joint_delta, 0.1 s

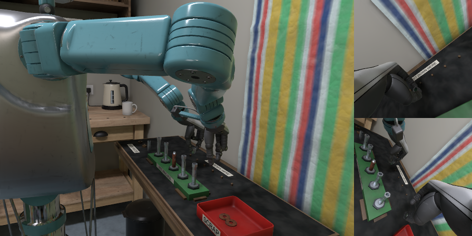R joints 102 57 -118 119 53 -41 50, 463 -201 146, 1 0 -100, 87 49 1, 13, tips 15 27 125, 15 67 126, 7 43 74. L joints 89 12 -109 91 46 -74 101, 521 26 101, 0 1 -100, -99 -15 0, 4, tips 17 -32 124, 16 -58 125, 7 -45 64. Torso joints 381. Base. Camera 37 -815 422, 43 88 -21, 90 -43 4

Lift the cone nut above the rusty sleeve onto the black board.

R502501500501502499498501t500500500i500500500m500500500 L483526462421489710321496t500490497i502510497m500500500 T499 B500500500
